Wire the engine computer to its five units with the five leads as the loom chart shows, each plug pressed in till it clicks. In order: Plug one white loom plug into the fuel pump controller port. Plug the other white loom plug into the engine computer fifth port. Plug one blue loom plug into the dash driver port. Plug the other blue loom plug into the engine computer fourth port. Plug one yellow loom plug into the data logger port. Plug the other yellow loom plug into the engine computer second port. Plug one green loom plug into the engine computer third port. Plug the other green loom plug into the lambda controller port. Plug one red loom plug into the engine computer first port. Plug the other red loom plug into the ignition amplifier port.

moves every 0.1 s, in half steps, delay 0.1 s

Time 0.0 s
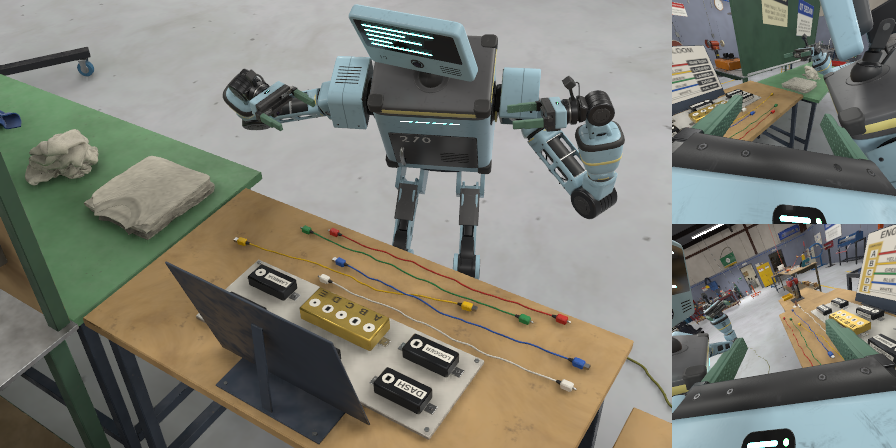C539 R461772707570507429429514431110e418823800 L598773689400507504505521598110e661845694

hold
R500496500 L500496500
R500486502e500494492 L500486502e518484512
R502472502e500486488 L500472502e526468522
R502460502e500474490 L502460502e524456521
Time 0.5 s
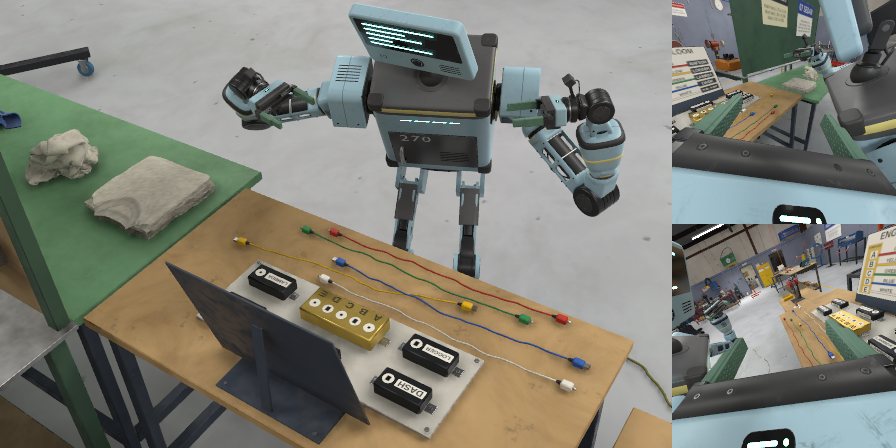C539 R461770707570507429429514431110e418823799 L598770689400507503505521598110e663843694

R500452500498500500500e498462489 L502452500e523446517
R500446500e496456489 L500446500498500500500e524442513
R500446502e498454491 L500446500e518442510
R500452502e499458496 L500452502e512450513
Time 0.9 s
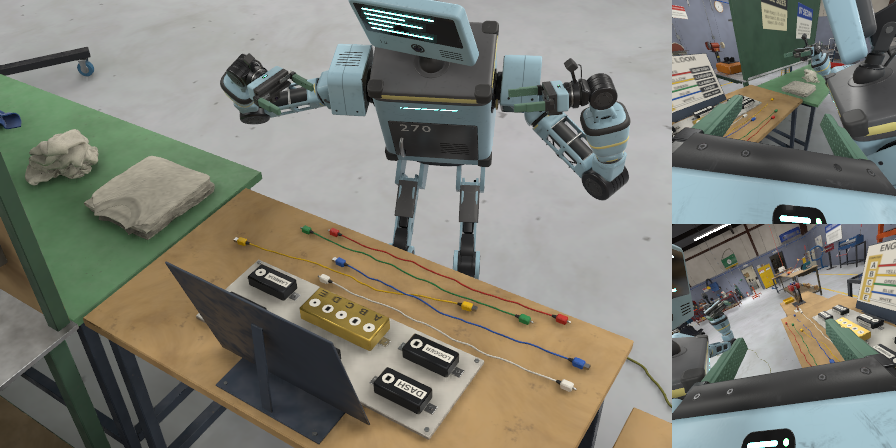C539 R461759707570507429429513431110e418815797 L598759690400507503505522597110e668832698

R500454502e499458496 L500454502e510452512
R500458500e500460498 L500456502500500502500e506456511
R500458500e500460498 L502458500e505458513
R502458500e502460498 L502458500e505456513
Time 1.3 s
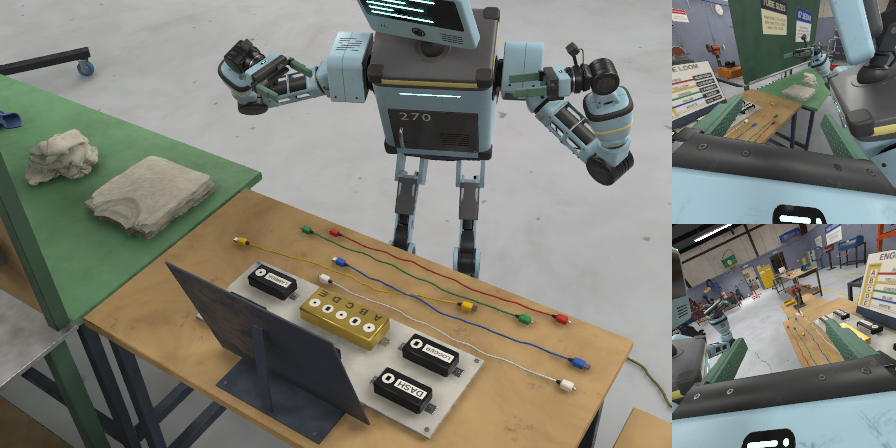C539 R461749708570507429429514431110e417806796 L598750690400506504505522597110e670821700

R502458502e502460500 L500458500e505454513
R500458502e502460500 L500460500e505454515
R498458500e502460500 L500460502e505454517
R500462498e504460501 L500460500e504456519
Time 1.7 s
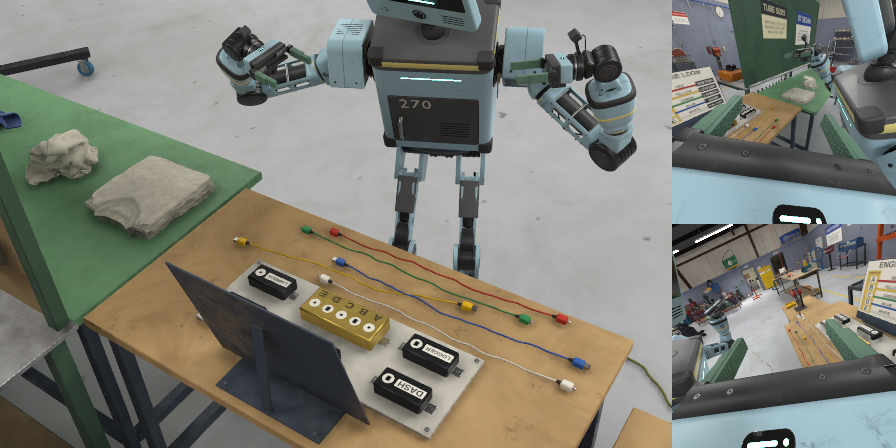C539 R461740708570507429429513431110e418797795 L598740690400506504505522597110e672811703

R500464498e505460503 L500462498e504456521
R498472498e507464506 L499472496e503462527
R499486496502500500500e507476504 L499484496502500498500e505472527
R499500494e504492499 L499498494504500499500e506486520
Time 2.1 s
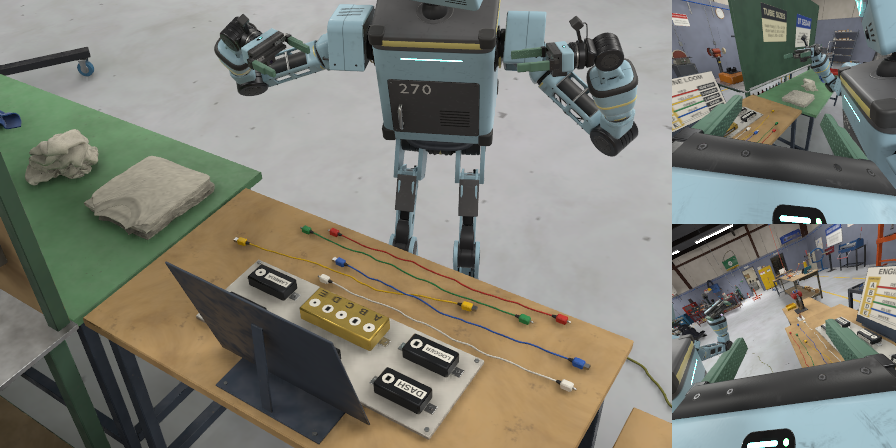C539 R461732708570507429429513431110e419789796 L598733690400506504505522597110e673802708

R499506496502500500500e501500496 L499504496
hold
R500494502
hold
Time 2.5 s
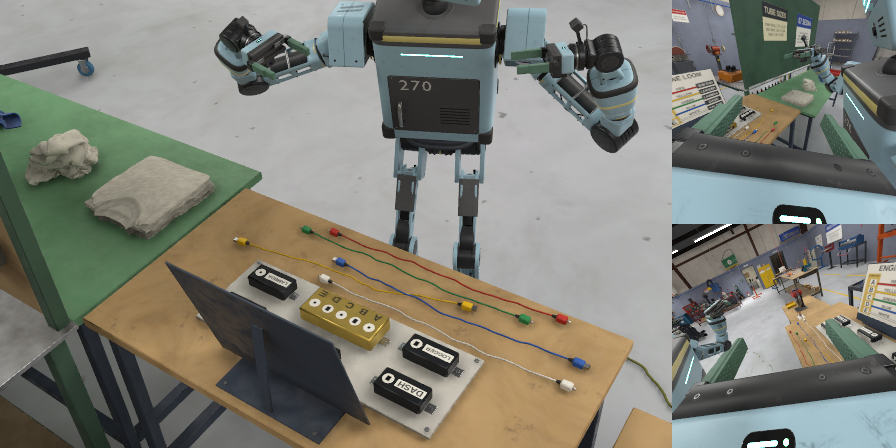C539 R461734707571508429429514431110e419788796 L598734689400506504505520598110e673801710

hold
B505502497
B514506491
B524510484
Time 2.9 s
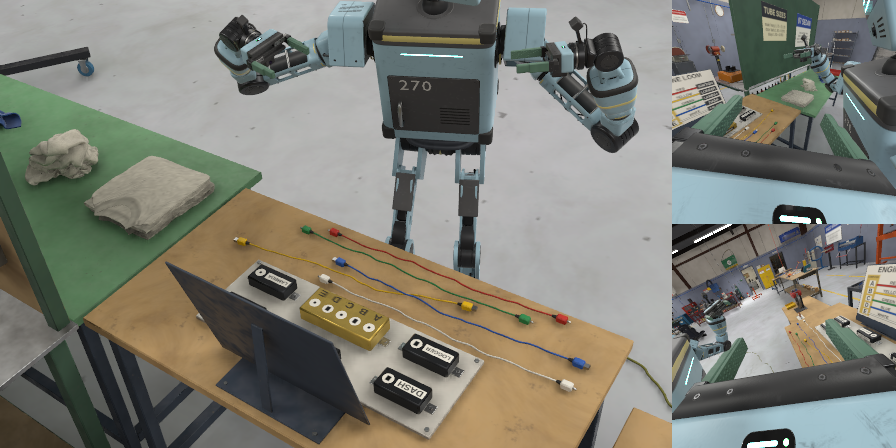C539 R461733707570507429429514431110e420788795 L597733688400507504506521598110e673801709

B534514477
B543517472
B550520467
B555522463
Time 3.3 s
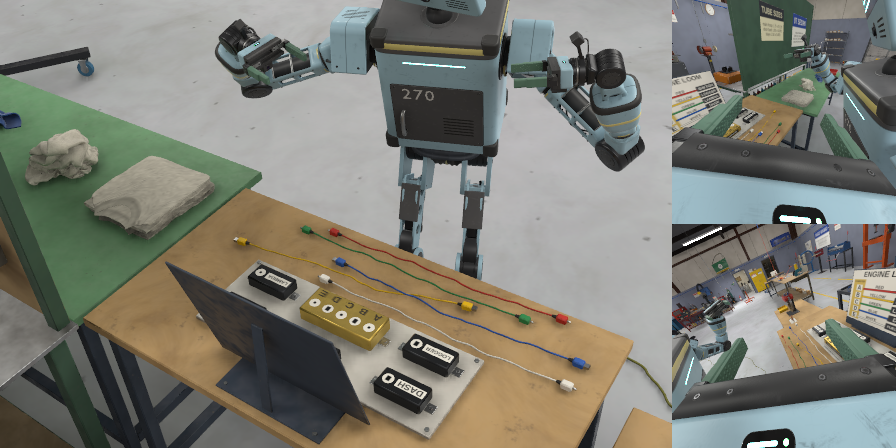C539 R458733697565507424424514437110e423788790 L593734669401507511513521597110e671801688

B559523460
B562524459
L498500498 B563525458
B563524458
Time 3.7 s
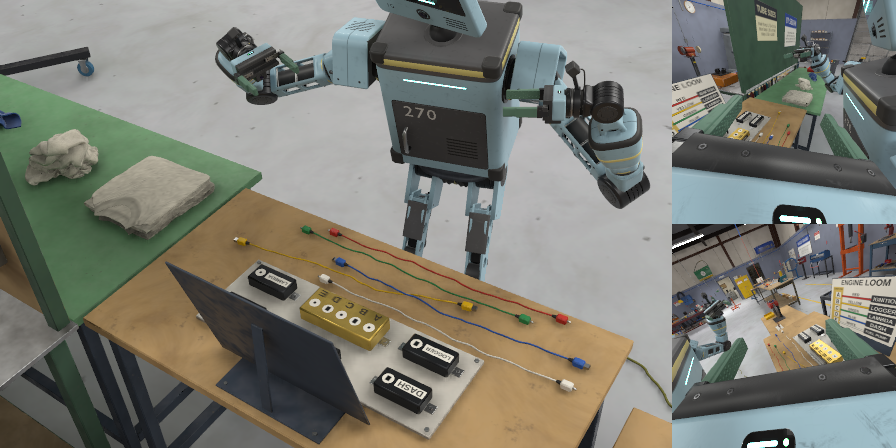C539 R452733682555508417417514446110e428788779 L583734638403507523524521595110e662800649

B560523460
B556522463
B550520467
B542517472
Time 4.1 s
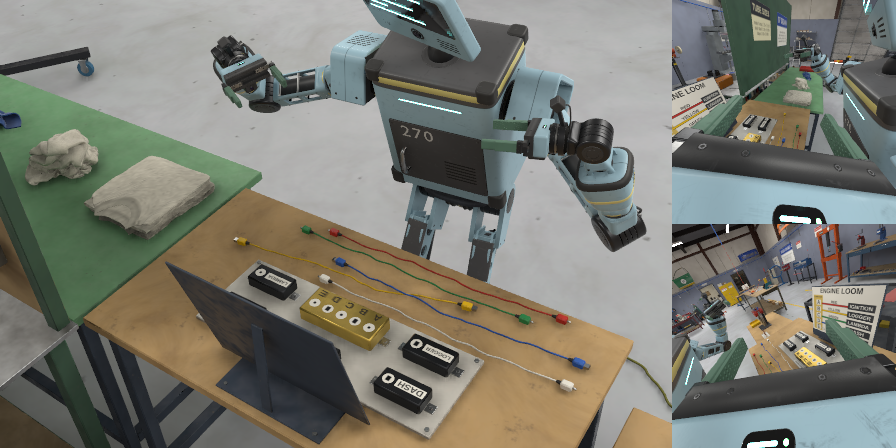C539 R444733668545508411411514456110e432788767 L569734609406507535535520591110e649800610

B534514477
B525510482
B515506489
hold
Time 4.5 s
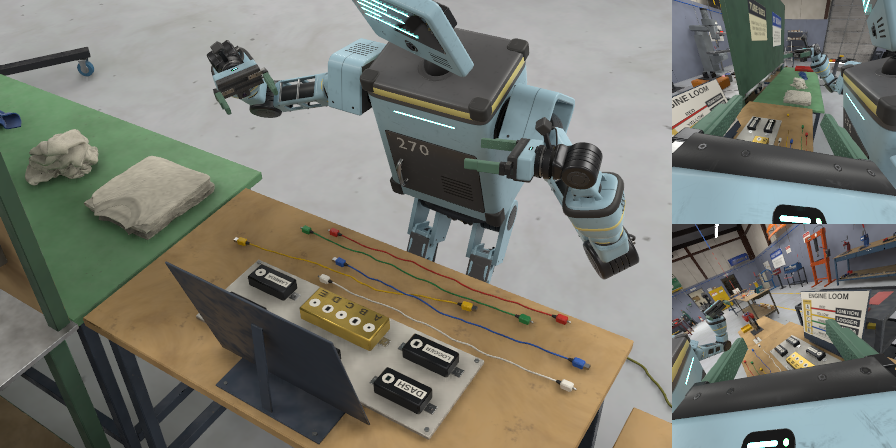C539 R440733661539508408409514462110e434788760 L560734594409506541541520589110e639800587

hold
hold
hold
hold
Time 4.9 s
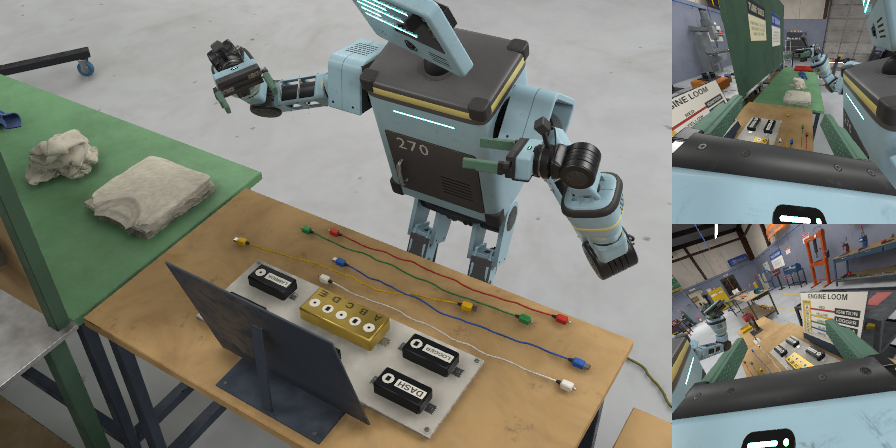C539 R440733662539507408408514462110e434788760 L560734595409507541541521589110e638800586

hold
hold
hold
hold
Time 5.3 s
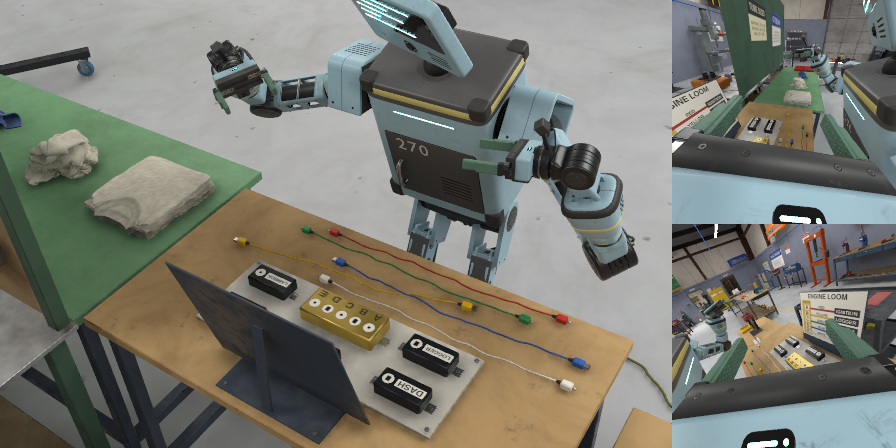C539 R440733662539507408408514462110e434788760 L560734594409507541541521589110e638800585

hold
R499520496505498505497 L504512493497500493500
R498542489511498508491 L509526487493500486493
R497566483518496514500 L514540480490498480500
R498586479523494519493 L520550473487498475493
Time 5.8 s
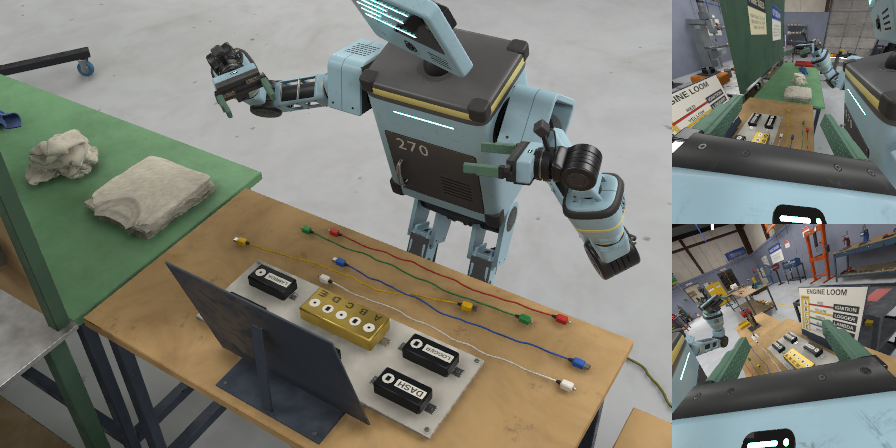C539 R439737661539512409408513462101e434788760 L561736593409512540542521588104e639800585

R499596477526492524500 L523558468484498470500
R499598475528492524494 L523562466482498466495
R503594476530494524500 L525562466482496466500
R507590477530494524495 L525562466484498466495
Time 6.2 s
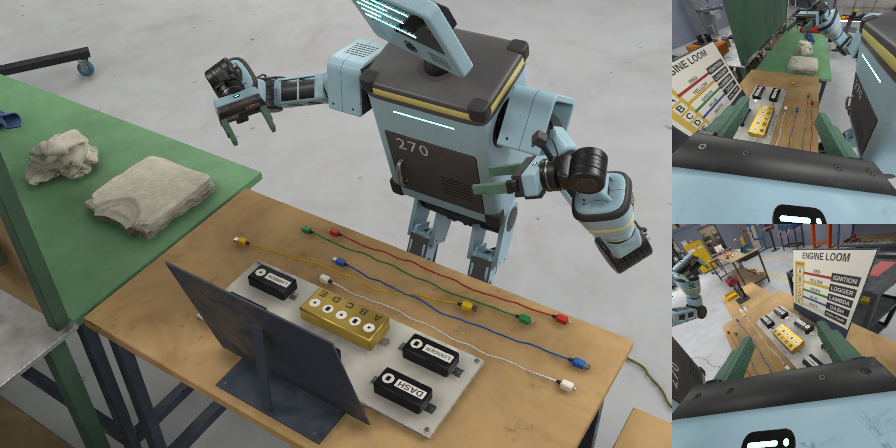C539 R439757656541534415409505459088e434785761 L565748586414535536545521587092e646795587

R511582478528492524500 L525562466484498468500
R513574478526492524494 L525560466484498468495
R511556484521494519500e486424497 L522546474487498475500
R508536491514498513500e490472488 L516530483489498482500e527474508
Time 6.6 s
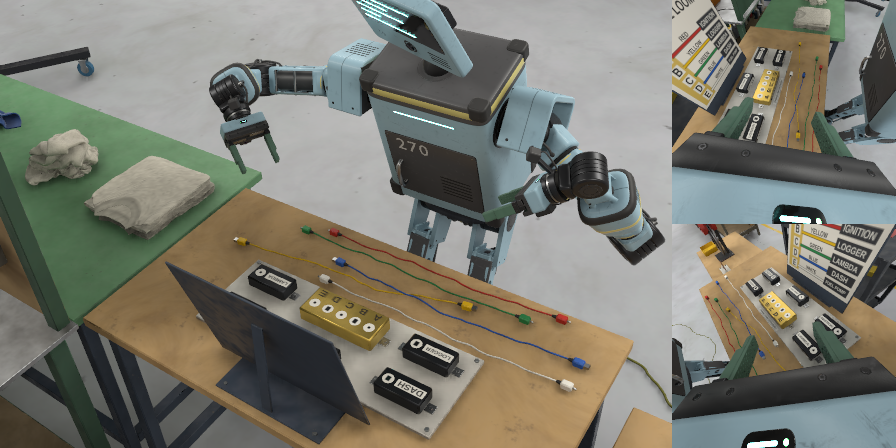C539 R441775651537558427411499454077e431770763 L570762579425559530549520585082e651791588

R506526493511498508500e490514478 L511524488493498486500e531470510
R507524493511498508500 L509522487493498486500e525474509
R508526491511498508495 L509524486495498487494e515482505
R513538486518496514500 L517534479489498482500e527468510
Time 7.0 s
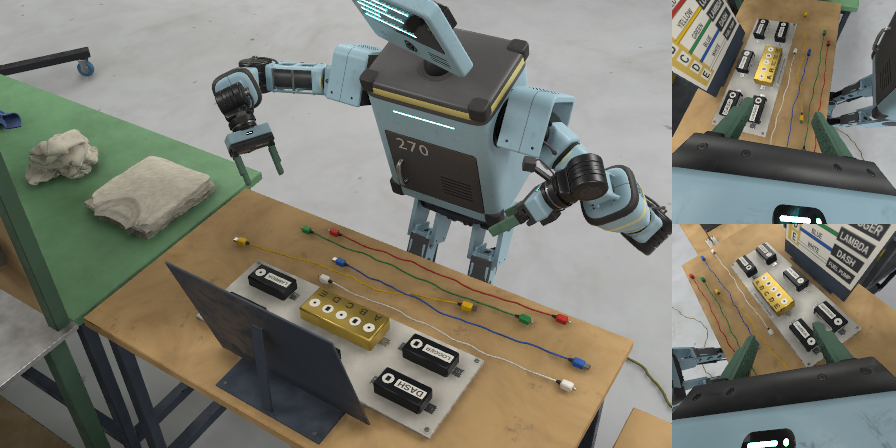C539 R442782649533567434412496452077e428769759 L573768576432569525550520584082e657785589

R520554482525494519495 L522550470485498472495e533454511
R527556479526492524500 L528558465484498468500e523458507
R529556479528492524495 L530558463484498468495e515470505
R529552479528492524500 L530558463484498468500e517462506
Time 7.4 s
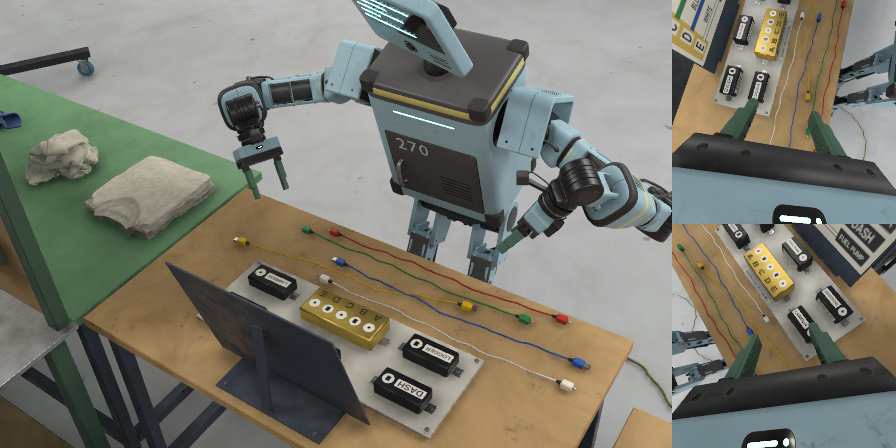C539 R446792646526580447415493448067e425779745 L578778570446582517553518583071e662778591

R528548481528492524495 L530556463482496468495e512460502
R532546482528492524500 L530558465482496468500e502482498
R535542481528492524496 L530556465482498468495e491502492
R535540481528494524500e504502409 L530556463482498466500e486512489
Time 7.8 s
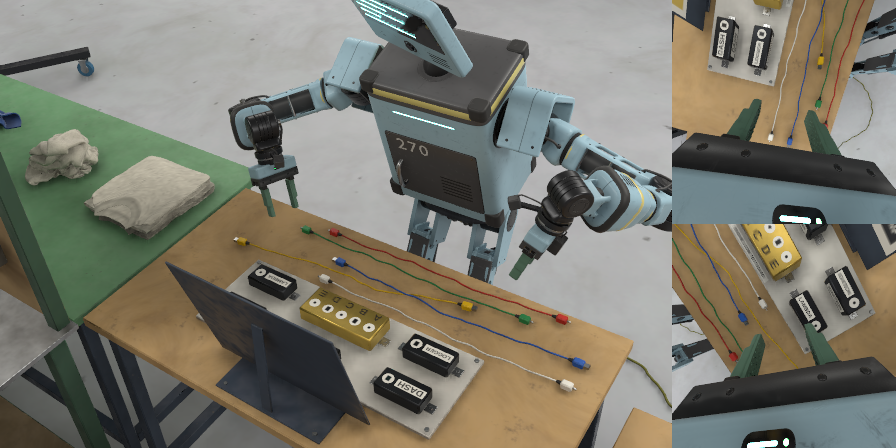C539 R453803642513593466420490441057e424785726 L584790562467594505555516582061e664772592

R537540481528494524495e503482413 L530556463482498466494e486510489
R537534481528492524500e505468413 L530554463482496468500e487508491
R538534483528492524496e510466410 L531556466484496468495e487510491
R539532481528492524500e516464409 L532554464484498466500e486512491
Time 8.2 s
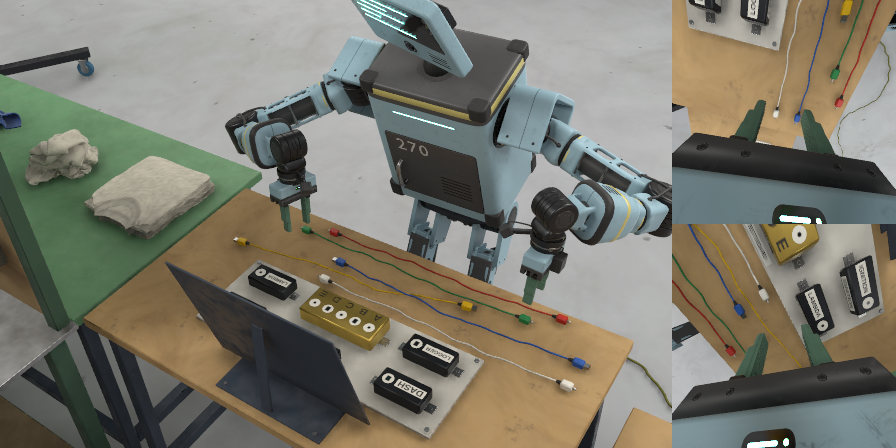C539 R460811637497599487425489435048e425783707 L590802554491599492558512581050e661774589

R539534481528492524495e523462409 L530552463482498466495e486512491
R537532481528492524500e531460408 L530550465482498468500
R539534481528492522497e539462408 L530552465482498468496
R536534483526494522500e545462411 L529554467482498468500
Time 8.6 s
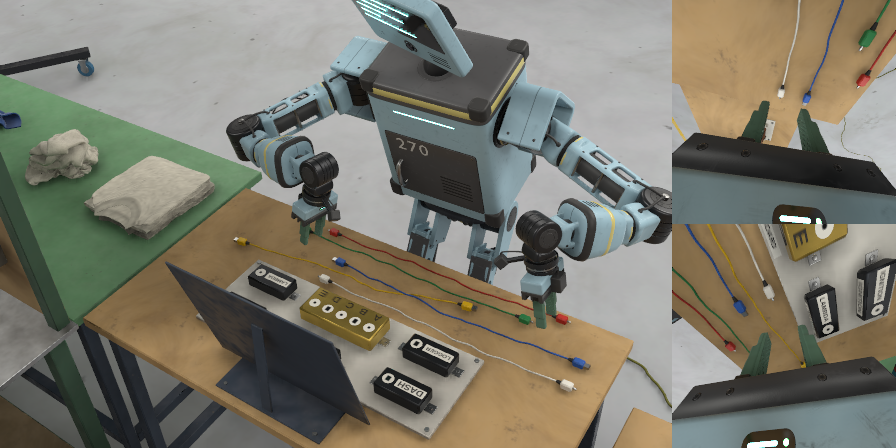C539 R468819633480598507431491428039e429775687 L597814547515597479559508581040e658777587

R532538484526494524500e552464417 L527558469484498468497
R525546487528492524500e559472420 L524562474484498466500e475524491
R520552490528492524500e564478425 L521564478482496466500e474516487
R513562497524492521500e562488435 L515570485484498470500e472516486
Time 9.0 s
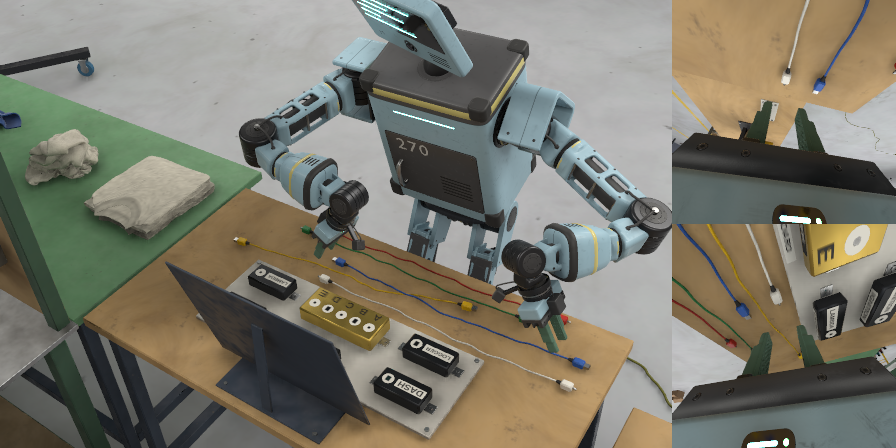C539 R475827630462589525436495423036e440767669 L603826540538587468559503581033e653782586

R504562499521494519497e558492446 L510566490485498474500e472514486
R500552500516496513500e549492459 L505554497488498479500e474510487
R500538500511496508500e539492471 L502538498493500486500e480504490
R500520500505498505500e521494486 L502520500497500493500e489500494
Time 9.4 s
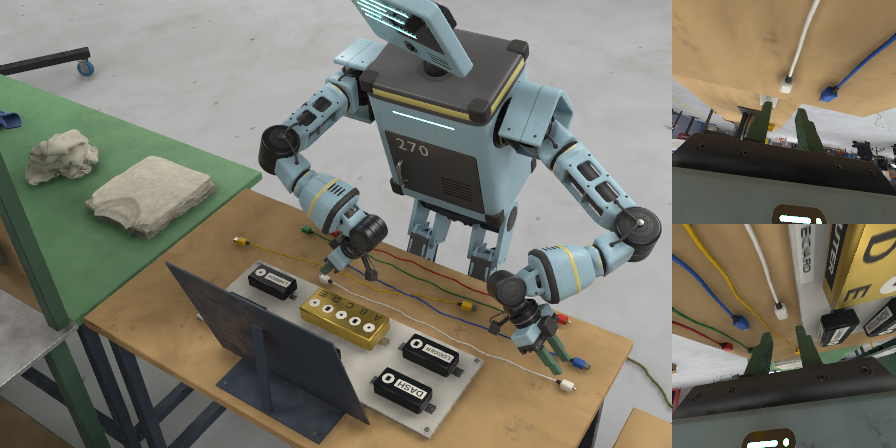C539 R476840629449577538440499420033e453765656 L605840538555574460558501582033e647786583

L502506500
hold
hold
hold
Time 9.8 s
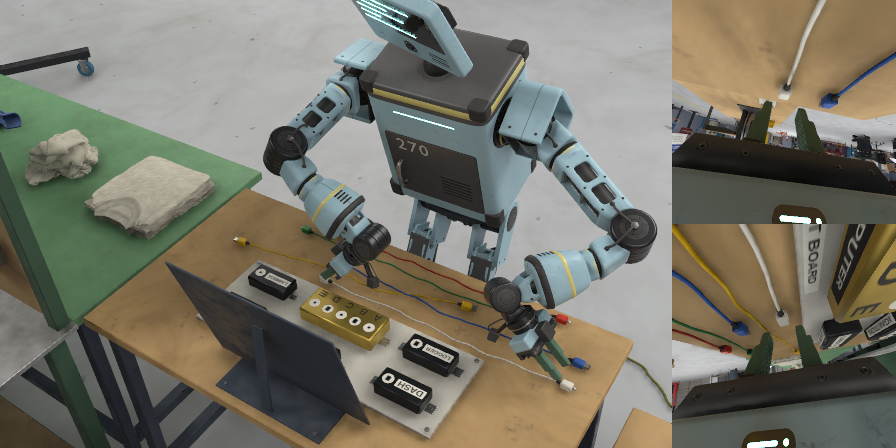C539 R476842629447575539441500420033e456765654 L605842537557571459558500582033e646786582

R493512505500498500493 L506512493500502498492
R485524511502498500490 L513526488498502498490
R485530513502498500500 L513532488
R490528508 L510530492500502500500
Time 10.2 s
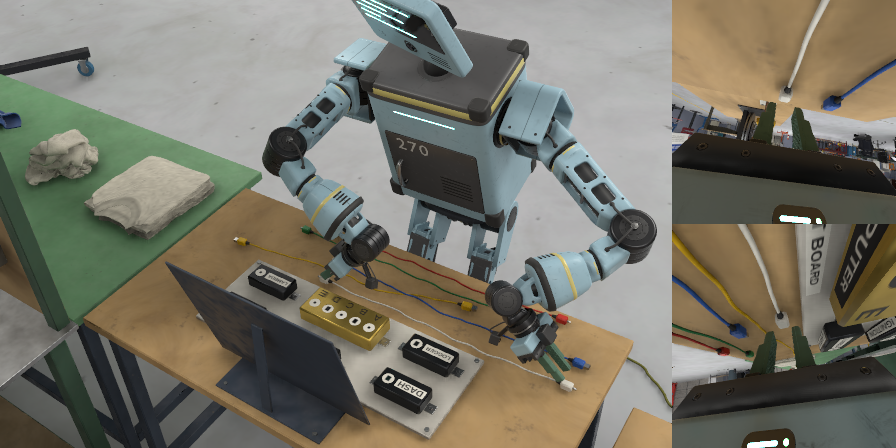C539 R475845630447575539441500419023e455766655 L607845536558571459558500581023e646786582

R493526505 L507526493500502500500
R495522503 L505524497
R498512502 L502514498
R500504502
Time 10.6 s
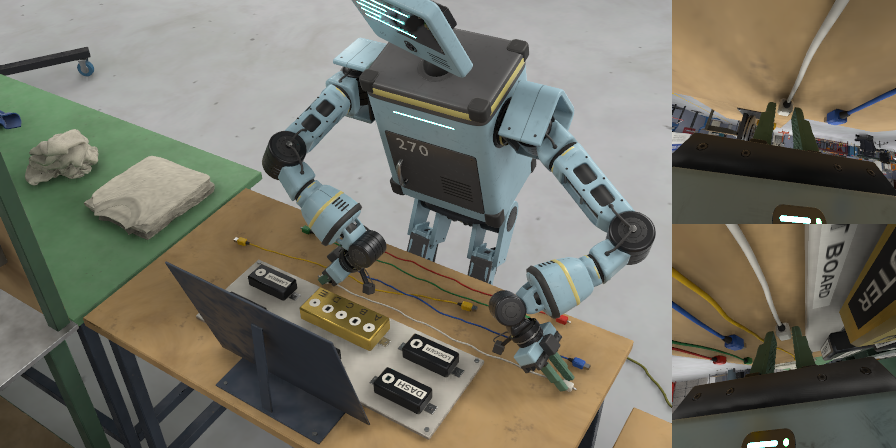C539 R473850632446575539442500419023e455769656 L608851535557570458559500581023e646788583

hold
R500500500500500500477 L500500500500500500477
hold
hold
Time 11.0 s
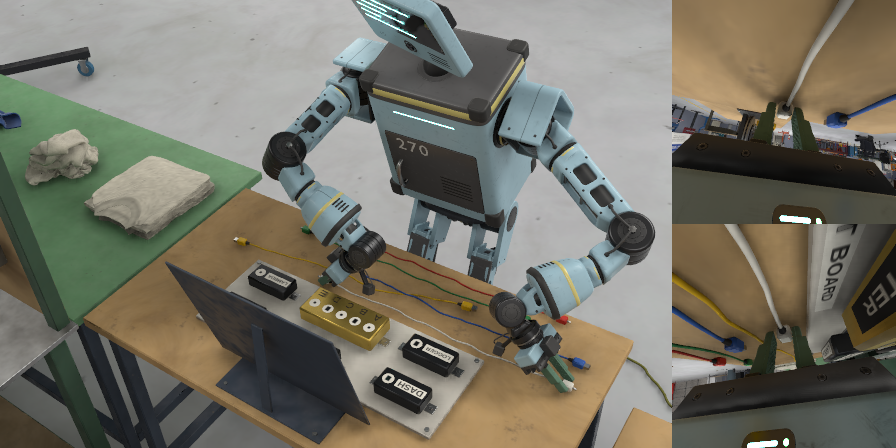C539 R473851632446575539442500419018e454770656 L608851535557570458559500581023e646788583

hold
hold
hold
R501484496498500498500 L491482504501500504500
R502466492495500495500 L482460509502498509500
